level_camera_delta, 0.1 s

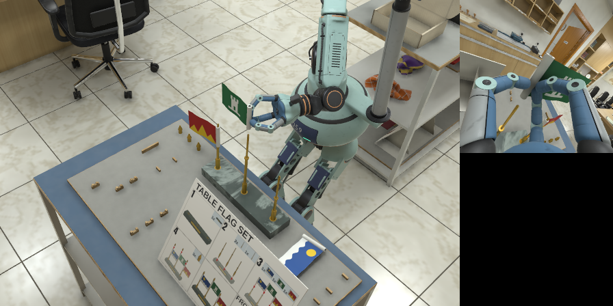R 72 928 991, -94 0 -35, -35 -2 94, 6, tips 0 -19 133, 6 4 132, -6 4 133. Base. Camera 2137, 2 73 68, 100 -2 0

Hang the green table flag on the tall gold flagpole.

R502503500500500500494t500508496i492495494m509494493
